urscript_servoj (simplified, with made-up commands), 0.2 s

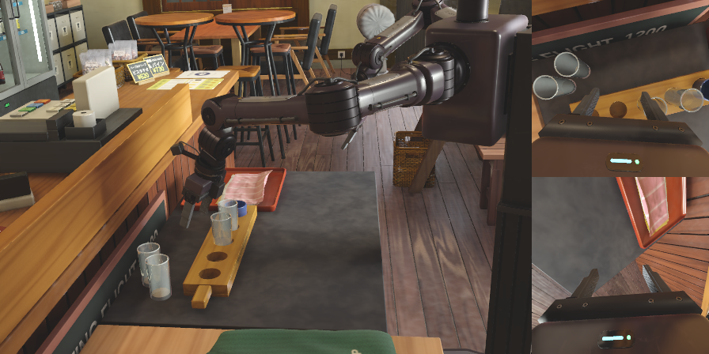R joints 107 42 -118 121 -61 -26 72, 497 -145 155, 50 1 -87, 87 3 50, 80. L joints 88 77 -97 88 -60 -7 106, 544 484 133, 37 4 -93, 11 -99 0, 76. Torso joints 748. Base. Camera -366 1539 744, 52 -78 -35, -84 -54 -5
right: servoj([1.8686, 0.7378, -2.0548, 2.1154, -1.0703, -0.4599, 1.2620])
right: rq_move(69)
left: servoj([1.5350, 1.3495, -1.6912, 1.5410, -1.0423, -0.1172, 1.8548])
left: rq_move(80)
set_torso([0.748])
set_base([0.000, 0.000, 0.0000])

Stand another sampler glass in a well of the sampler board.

right: servoj([1.8685, 0.7391, -2.0552, 2.1159, -1.0696, -0.4603, 1.2610])
left: servoj([1.5211, 1.3244, -1.6819, 1.3628, -1.0281, -0.0424, 1.7315])
set_base([0.000, 0.000, 0.0002])
